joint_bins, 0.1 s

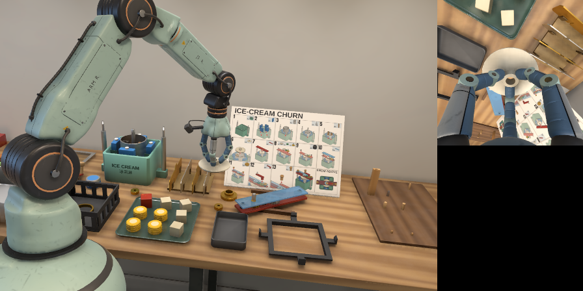R joints 47 28 96 8 51 -41, 346 -376 171, 0 0 -100, 98 -19 0, 22, tips 0 -18 146, 16 9 146, -17 9 146. Torso joints 261. Base. Camera -735 -312 679, 92 -6 -39, -5 -100 5

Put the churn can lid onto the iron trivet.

137 134 124 129 127 118 12 128 128 128 128 128 128 128 128 128 128 128 128 128
